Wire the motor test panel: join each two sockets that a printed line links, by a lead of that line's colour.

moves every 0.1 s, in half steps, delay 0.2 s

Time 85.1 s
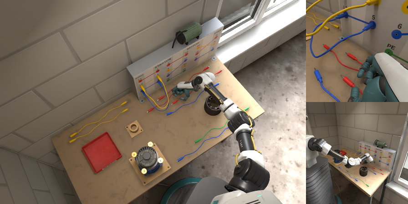C567 R523847403470583454417500555011t518528606i517565608m506543574r490540566l478539560e592790342

hold
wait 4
R501496498
hold
hold
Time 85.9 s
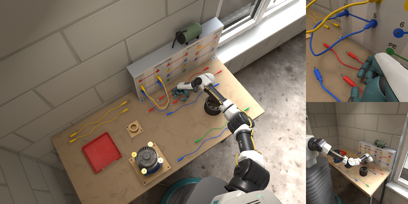C567 R523848402470584455417500555011t518528606i517565608m506543574r490540566l478539560e591791341

hold
R495498493
R490502488
R485510486
R483518485
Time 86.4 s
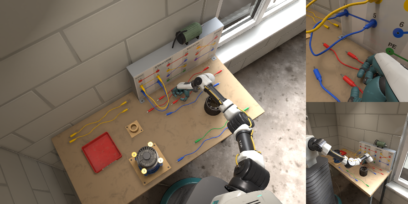C567 R523848402470584455417500555011t518528606i517565608m506543574r490540566l478539560e591791341

R483522485500498500500
R487522487
R491516491500500500500
R496510496
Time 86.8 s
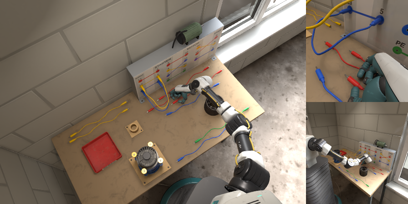C567 R519852400470584455416500555011t518528606i517565608m506543574r490540566l478539560e589793339

hold
hold
Ri500501500
Rr499500500l501500499
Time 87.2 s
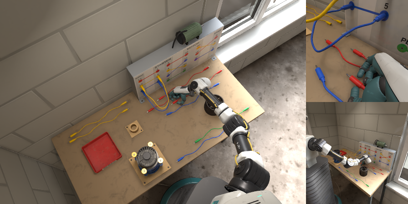C567 R518855399470584455416500555011t518528606i517565608m506543574r490540566l478539560e586794339

hold
Rt499505500i500495500
hold
Rt500504500
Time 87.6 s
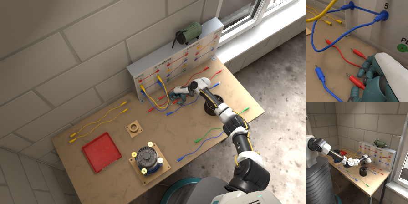C567 R518855399470584455416500555011t518528606i518565608m506543574r490540566l479539559e586794339

Ri501495500
Rt500501500i501495500
Rt500502500i501495500
Rt500501499i500497499
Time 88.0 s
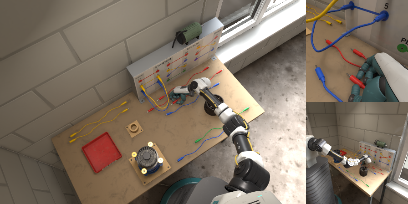C567 R518855399470584455416500555004t518533606i518560608m506543574r490540566l479539559e586794339

Rt500507497i501493496m500500498r500500498l500501498
Rt501511495i502489494m500500497r500500497l500500497
Rt501512495i502489494m500500497l501500497
R502494496m500500497r500500497l501501498
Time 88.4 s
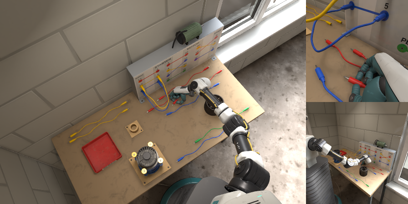C567 R518855399470584455416500555001t518534605i519556607m506543573r490540565l479539558e586794339

R502484496m500500497r500500497l501501498
R500460496496504498500t502509496i502491495m500500497l500500498
R496432494493508496500t501505498i501494497m500500497r500501497l500500498
R496408491488512492500t501504498i501495497m500500497l500500498
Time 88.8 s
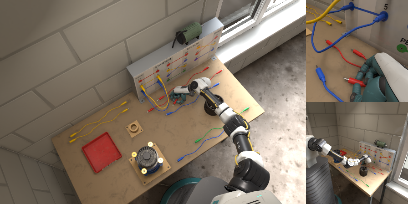C567 R518854399470584454416500555000t517535606i519556608m506543569r490540561l479540555e587794339

R494388486484518487500t501505498i501494497m500500497r500501497l500501498
R491378482480522486500t501507497i501493496m500500497l500501498
R488376480478524487500t502508496i502492495m500501498r500501498
R480382472475526487500t502510496i502491495l500501499
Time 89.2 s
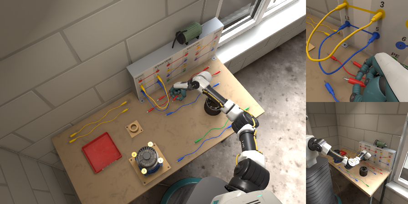C567 R517835397471582450423511563000t517535606i519556608m506543565r490541558l478541552e596790341

R471392456471526490500t502510495i502490494m500501499r500501499
R459406439469526495500t502511495i501489494r500501499
R449416423469526500500i501489493
R445424414467524504500t502509495i502490494
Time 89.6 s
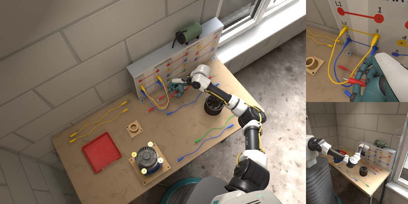C567 R513812390467575442436528572000t517536606i520556608m506545563r490542556l478542551e602781344

R440426410466524505500t502511494i502489493
R439422416466526505500t502510495i501490494
R439418420465528507500t502509496i497491495
R441412430465528512500t502505498i496495497
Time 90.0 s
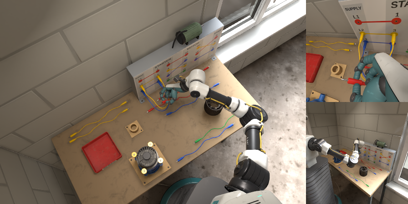C567 R501796373455560434449544574000t516535606i524556608m506545563r490543556l478542551e603779345

R441406439464528513500t502504498
R447408449464530513500t502505498
R460422464466532510500t502507497i501494496
R484450487471534499500t502508496i502493496
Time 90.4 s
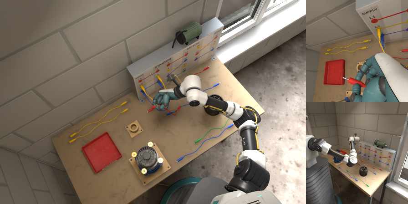C567 R488777359438539432459558571000t517535606i519556608m506545563r490543556l478542551e597783345

R510482516478538487500t501505498i501495498
R535512542483540476500
R553536560485542468500i500495497
R558546572486542466500
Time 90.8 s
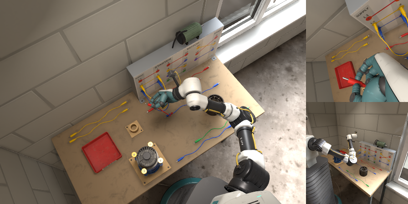C567 R486769360423530444480572567000t517535606i519556608m506545563r490543556l478542551e592784346

R553552576487544469500
R544556582488548476500t501506497i501494496
R534560589488550480500t501507497i501493496
R525560593487550487500t502508496i502492495
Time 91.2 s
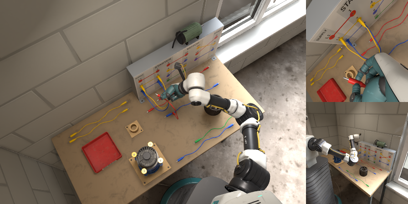C567 R497780376417543465516579560000t517535606i519556608m506545563r490543556l478542551e598779347

R517558596489548490500t502509495i502491495
R509552589492540494500t502511495i502490494
R498542580494530495500t502511494
R488528563495518497500t502512494i502489493
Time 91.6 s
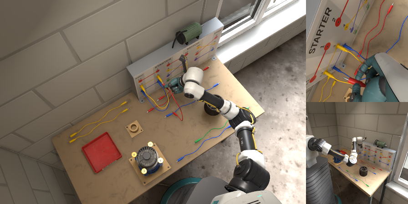C567 R502793397413549490541581542000t517535606i519556608m506545563r490543556l478542551e592785345

R478518547
R477508533499502502500
R483504521
R490500511500500500500t502510495i502490494
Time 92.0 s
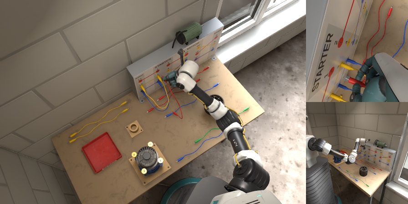C567 R500799410413550498546582535000t517535606i519556608m506545563r490543556l478542551e578789344

Rt501506498i501493497
Rt501505498i501494497
hold
hold
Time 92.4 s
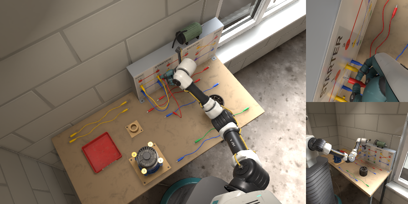C567 R498800412413550497546582534000t517535606i519556608m506545563r490543556l478542551e572788344

R500492500498504499500
R497490505495506497500
R494490508
R492494507498502499500
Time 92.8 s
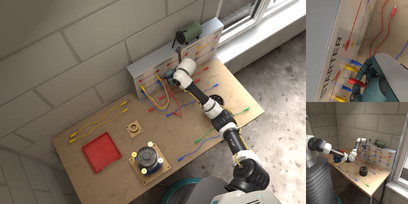C567 R498800413414550498547582532000t517535606i519556608m506545563r490543556l478542551e572788344

R494496508
R496496507
R497494505
hold
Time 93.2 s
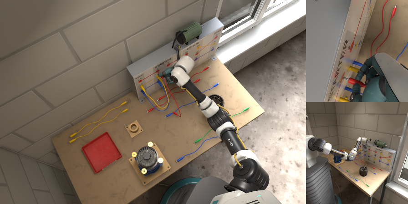C567 R496799415414551499548582530000t517535606i519556608m506545563r490543556l478542551e567787344

R498496499
Rt501506497
hold
Rt501507497i501493496
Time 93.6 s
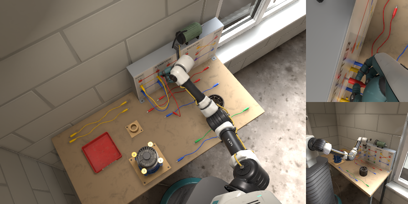C567 R496799416414551499548582530000t517535606i518556608m506545563r490543556l478542551e566786345

Rt502508496i502491495
R500496500t502515492i503486491m500500501r500500501l501500501
R499496502502502501500t504523485i505479484
R495494506504502502500t505527481i506475479
R491494509t505527480i506474478
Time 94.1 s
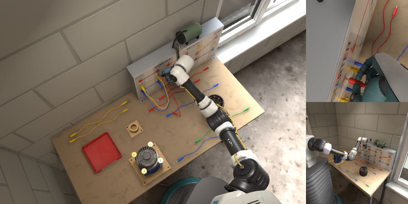C567 R496799416414551499548582530000t517535606i519556608m506545563r490543556l478542551e566786345

R489494512r500501499l500500499
R488492514m500500499
R490492515i507473477
R489492517
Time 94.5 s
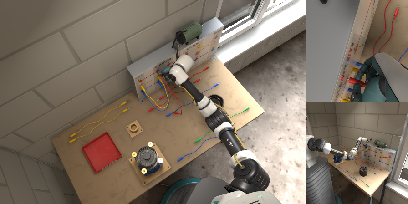C567 R495799417414550500548582531000t516537606i518557609m506545563r490543557l478542552e564785345

R490492515
hold
R494494508
R498496504
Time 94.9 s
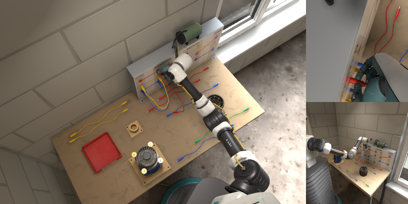C567 R494799418414551500548582530000t515537605i518557609m506545563r490543556l478542551e561784345

R499496502
hold
R497496501
hold
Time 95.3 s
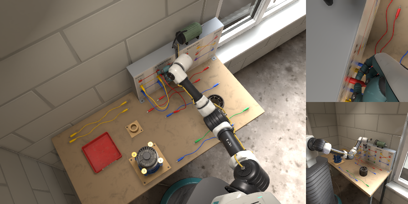C567 R494799418413550500548582531000t515537606i518557609m506545563r490543556l478542551e562785345

hold
Rt503515491i503484490
R500496500t500501500i500499500
R501496498t500498500i500502500
Rt500496500i499504500
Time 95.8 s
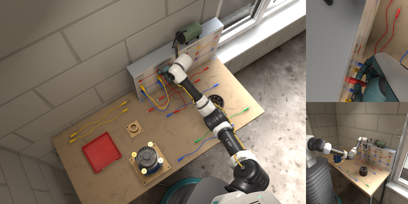C567 R495799418414550500548582531000t515537606i519557609m506545563r490543556l478542551e562785345

R500498496t501491500i499509499m500499503r500499502l500499501
Rt502491500i499508499m500499506r500498505l501497503
Rt502496500i500504499m500500507r500499504l501498505
Rm500500506r500497504l500499503
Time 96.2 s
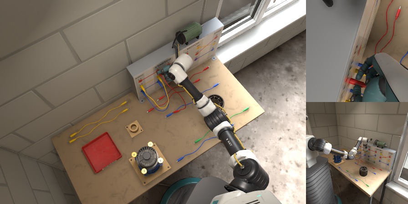C567 R495799419413550500548582531006t515532606i518562609m506544563r490543557l478541551e563785345

Ri500499500m500500505r500498504l500500502
Rm500500504l500500502
Rr500500502
R505492494r500500502l500500502
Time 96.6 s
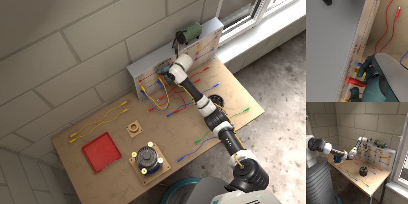C567 R495799418413550500548582531012t517528606i518566608m506544572r490540562l478539556e563785345

R514488489
R530484486r500501501l500500502
R541480480
R549472469501498498500
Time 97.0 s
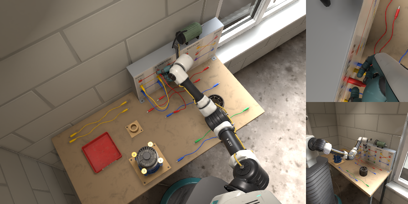C567 R496799418414550500548582531012t517528606i518566608m506544574r490540565l478539558e565785345

R548464457504498497500
R542458443509494496500
R532458431513490493500
R521468423521482490500
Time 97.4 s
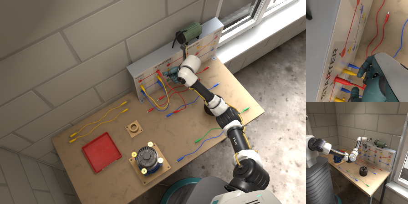C567 R505794413414551501549581532012t517528606i518566608m506544574r490540566l478539559e580785346

R507482423529474488500
R497502427536468487500
R488514431540464487500
R483522436540462487500
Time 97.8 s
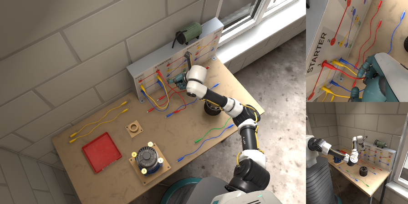C567 R510788398417557499549572549012t517528606i518566608m506544574r490540566l478539559e597781346

R484524438540460487500
R489530445540458487500
R497538453539456488500
R505548464534454490500
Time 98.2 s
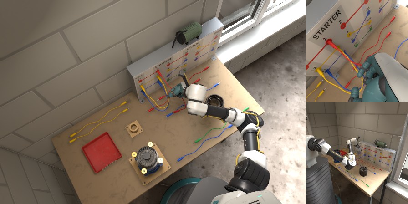C567 R508793385424565496538550578012t517528606i518566608m506544574r490540566l478539559e601788340

R511556474530452490500
R513560479530450490500
R512564481530448490500
R511564483528448489500
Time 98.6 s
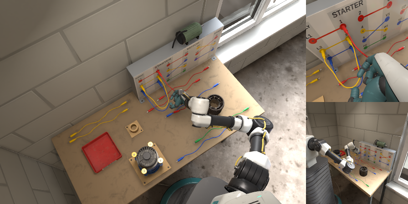C567 R510803377432572490512525596012t517528606i518566608m506544574r490540566l478539559e614786335

R509564482526450488500
R505564485522454491500
R502562487517462493500
R497558492511470496500
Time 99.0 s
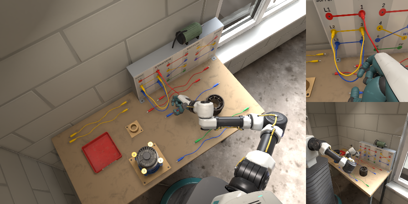C567 R513817374443580482477506597012t517528606i518566608m506544574r490540566l478539559e624777335

R494552495504478497500
R493538496501488498500
R493522496498494499500
R495508497
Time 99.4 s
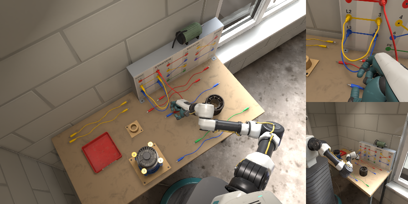C567 R514829372451584476456499590012t517528606i518566608m506544574r490540566l478539559e622789327

R496502498500498500500
R498498499
hold
hold
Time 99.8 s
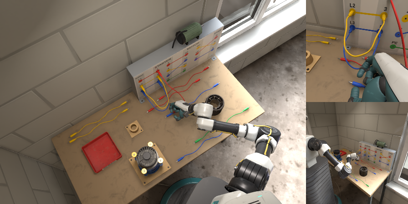C567 R513833371452584474453500588012t517528606i518566608m506544574r490540566l478539559e620793325

hold
hold
R496500498
hold
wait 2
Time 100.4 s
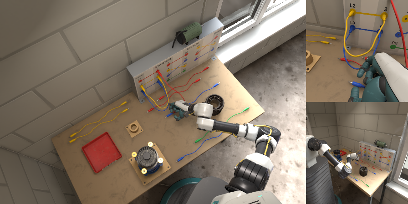C567 R513833371452584474453500588012t517528606i518566608m506544574r490540566l478539559e620793325

R502498492501502498500
R508502484499504497500
R517508471497506496500
R527512460498508495500
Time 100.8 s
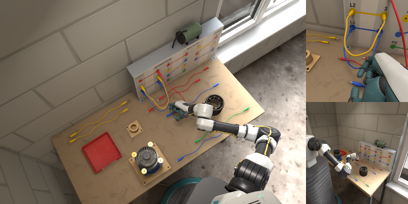C567 R513833371452584475454500589012t517528606i518566608m506544574r490540566l478539559e620793324

R536520455499510493500
R544528457497512492500
R544532466496512491500
R539530477497510492500
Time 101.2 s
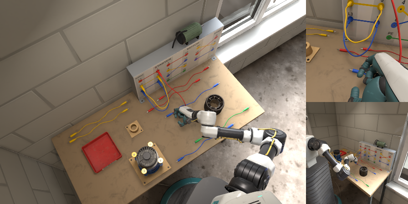C567 R520837363454586477459503591012t517528606i518566608m506544574r490540566l478539559e626791321

R528524485498508495500
R518516491497506496500
hold
hold
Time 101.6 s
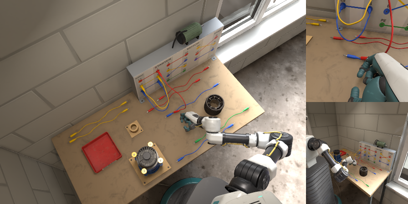C567 R528843359456587478466506594012t517528606i518566608m506544574r490540566l478539559e632789317

R498498499501500498500
hold
R496498498
hold
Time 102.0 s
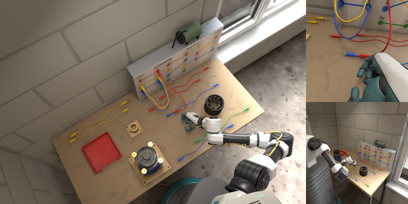C567 R529843359457587478467507594012t517528606i518566608m506544574r490540566l478539559e632788316

hold
R492498503501502494500i500501500
R488496505502504487500
R479492507503508477500
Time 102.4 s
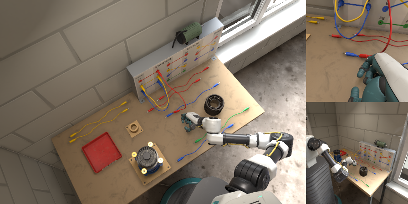C567 R529843359457588478467507594012t517528606i518566608m506544574r490540566l478539559e632789316

R472490511504512466500
R463488511504516457500
R461488512505516451500
R460488518505516449500
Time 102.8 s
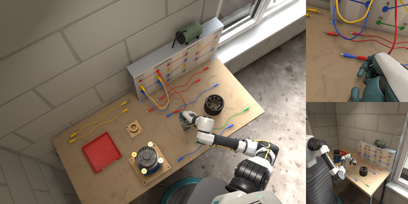C567 R525842361472595483475510596012t517528606i518567608m506544574r490540566l478539559e620804309

R460490527504516448500
R462494539505516451500
R469496549505516454500
R479500555505514460500
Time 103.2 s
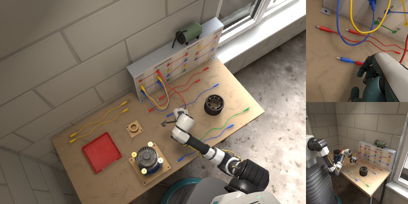C567 R519841366504599487491514599012t517528606i518567608m506544574r490540566l478539559e580820300

R488504555503510468500
R499508547504506479500
R508510538505504487500
R512508526
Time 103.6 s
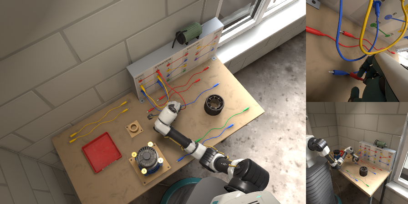C567 R515842377528595487502513599012t517528606i518567608m506544574r490540566l478539559e558816304

R510506516502502496500
R505500507
hold
hold
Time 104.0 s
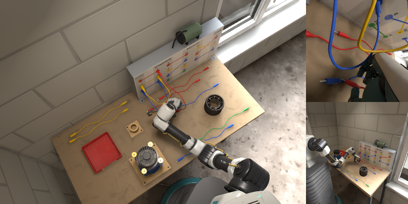C567 R517844382533594488505511599012t517528606i518567608m506544574r490540566l478539559e556814308

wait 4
R502496496
hold
hold
hold
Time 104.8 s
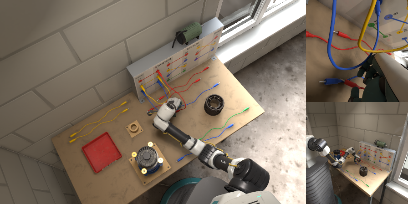C567 R518844382533594488505511599012t517528606i518567608m506544574r490540566l478539559e556814309

R504500497
R508506497501500503500
R513514497
R514520498501500503500
R514524498501500503500
R514522498
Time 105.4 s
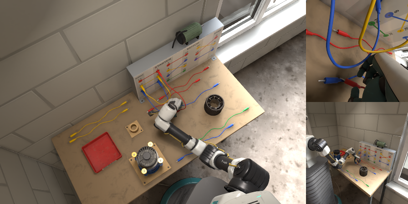C567 R519846382532594488505511599012t517528606i518567608m506544574r490540566l478539559e558814308

R510516498
R504508497
R501502498
hold
